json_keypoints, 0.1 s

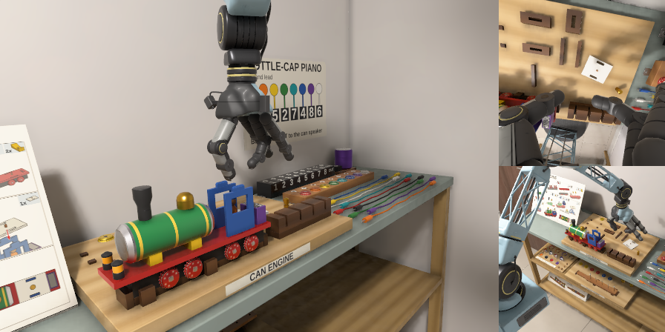R 800 9 144, 5 1 -100, 23 -97 0, 46, tips 0 -43 169, 30 125 157, 0 26 160, -30 124 157. Camera 229 402 280, 80 -57 -19, -59 -81 -6
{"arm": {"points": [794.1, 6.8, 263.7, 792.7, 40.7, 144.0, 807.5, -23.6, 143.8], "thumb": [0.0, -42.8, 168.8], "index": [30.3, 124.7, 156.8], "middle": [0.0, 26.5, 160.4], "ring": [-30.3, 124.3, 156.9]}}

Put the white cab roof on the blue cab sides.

{"arm": {"points": [812.6, -4.8, 247.3, 810.4, 21.6, 127.3, 822.6, -29.7, 127.4], "thumb": [0.0, -32.9, 158.2], "index": [30.3, 124.2, 157.0], "middle": [0.0, 21.0, 160.4], "ring": [-30.3, 124.4, 156.8]}}
